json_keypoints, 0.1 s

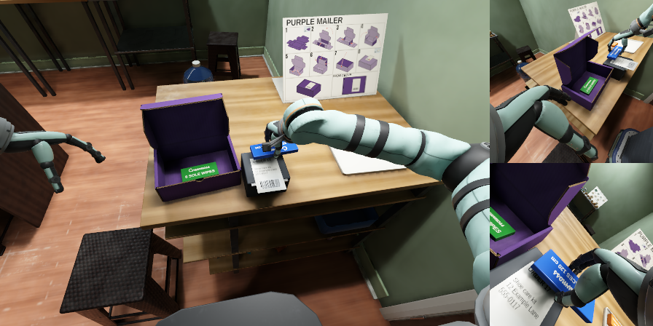R 523 -170 926, 1 0 -100, 100 9 1, 40, tips 13 12 104, 18 65 105, 4 65 105. L 435 258 1024, -42 -39 -82, -88 40 26, 81, tips 13 10 103, 18 -89 104, 3 -90 106. Base. Head -10 46. Camera 124 -13 1386, 61 -12 -79, -17 -99 2
{"right": {"points": [521.6, -170.1, 1045.7, 492.8, -173.0, 925.5, 552.4, -167.6, 926.0], "thumb": [12.5, 12.4, 104.5], "index": [17.9, 64.9, 105.4], "middle": [3.9, 65.0, 105.2]}, "left": {"points": [485.7, 305.0, 1122.4, 391.0, 278.2, 1037.2, 479.5, 238.3, 1010.9], "thumb": [12.6, 10.4, 103.3], "index": [18.1, -89.1, 103.9], "middle": [3.0, -89.5, 105.5]}, "base": [0.0, 0.0, 0.000], "head": [-0.173, 0.802]}

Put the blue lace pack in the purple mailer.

{"right": {"points": [498.9, -120.0, 1046.3, 476.2, -122.0, 926.3, 521.3, -117.5, 926.2], "thumb": [12.9, 24.3, 102.7], "index": [17.0, 57.4, 104.4], "middle": [3.2, 60.5, 104.4]}, "left": {"points": [485.7, 305.0, 1122.5, 391.2, 278.2, 1037.1, 479.7, 238.3, 1010.9], "thumb": [12.4, 10.2, 102.9], "index": [18.0, -89.1, 103.9], "middle": [3.0, -89.7, 105.5]}, "base": [-0.1, 0.0, 0.000]}
